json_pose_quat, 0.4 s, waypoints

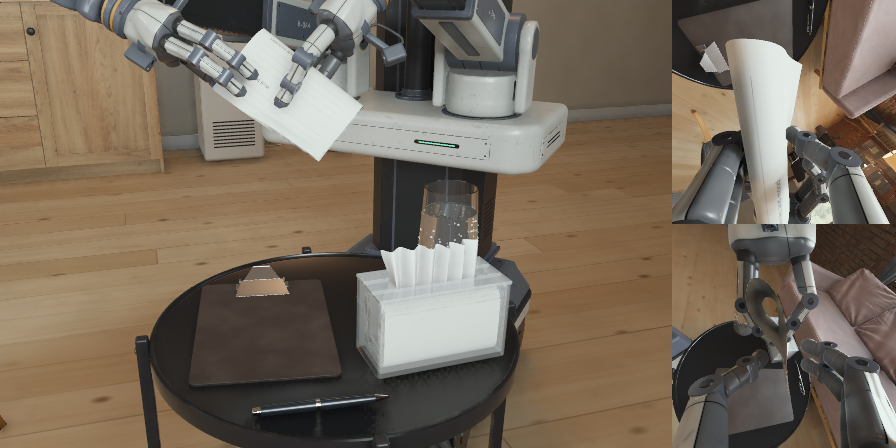R 667 73 801, -16 86 -49, 77 42 48, 35, tips 0 -26 146, 12 26 147, -12 26 147. L 644 117 786, 62 -32 -72, 77 42 47, 0, tips 0 9 145, 12 -8 146, -12 -7 146. Camera 1292 540 925, -82 -45 -36, -48 88 0
{"right": {"position": [0.667, 0.073, 0.801], "rotation": [0.281, -0.337, -0.794, -0.421], "gripper": 0.035, "thumb": [0.000, -0.026, 0.146], "index": [0.012, 0.026, 0.147], "middle": [-0.012, 0.026, 0.147]}, "left": {"position": [0.644, 0.117, 0.786], "rotation": [0.373, 0.535, 0.756, 0.050], "gripper": 0.000, "thumb": [0.000, 0.009, 0.145], "index": [0.012, -0.008, 0.146], "middle": [-0.012, -0.007, 0.146]}}

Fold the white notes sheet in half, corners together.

{"right": {"gripper": 0.020, "thumb": [0.000, -0.017, 0.146], "index": [0.012, 0.019, 0.147], "middle": [-0.012, 0.019, 0.147]}, "left": {"middle": [-0.012, -0.007, 0.147]}}
